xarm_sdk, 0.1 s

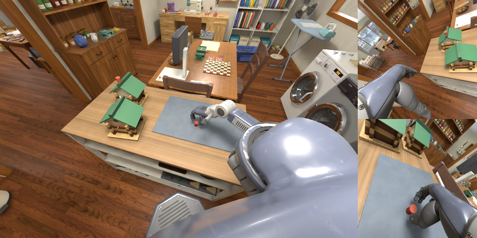R 446 -349 60, 7 2 -100, 97 23 7, 37, tips 15 20 125, 24 72 125, 6 73 125, -10 40 66, -21 39 59. L 465 305 427, 0 0 -100, -100 0 0, 96, tips 15 12 123, 21 -106 124, 4 -106 125, -13 -107 122, -28 -104 102. Base. Head -28 51. Camera 100 -36 646, 55 -30 -78, -47 -88 0
right.set_servo_cartesian([445.8, -349.5, 60.1, 176.0, 0.0, 103.4])
right.set_gripper_position(332)
right.move_thumb(14.8, 20.4, 124.5)
right.move_index(24.0, 72.5, 125.3)
right.move_middle(5.9, 73.2, 125.1)
right.move_ring(-10.0, 40.4, 66.2)
right.move_little(-21.2, 39.1, 59.4)
left.set_servo_cartesian([465.1, 305.1, 427.5, 179.9, -0.1, -90.0])
left.set_gripper_position(850)
left.move_thumb(15.1, 12.0, 123.1)
left.move_index(21.1, -105.7, 124.2)
left.move_middle(4.0, -106.2, 125.3)
left.move_ring(-12.5, -106.9, 121.6)
left.move_little(-28.1, -104.4, 102.2)
base.move(0.0, 0.0, 0.0)
head.move(-28.2, 51.3)

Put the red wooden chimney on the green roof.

right.set_servo_cartesian([446.3, -350.5, 53.5, 176.0, 0.0, 103.5])
right.set_gripper_position(330)
right.move_thumb(14.9, 20.1, 124.5)
right.move_middle(5.9, 72.5, 125.0)
right.move_ring(-10.1, 39.8, 65.6)
right.move_little(-20.9, 39.1, 59.4)
left.set_servo_cartesian([464.9, 305.1, 427.6, 179.9, -0.1, -90.0])
base.move(-0.1, 0.1, 0.0)
head.move(-28.1, 51.2)
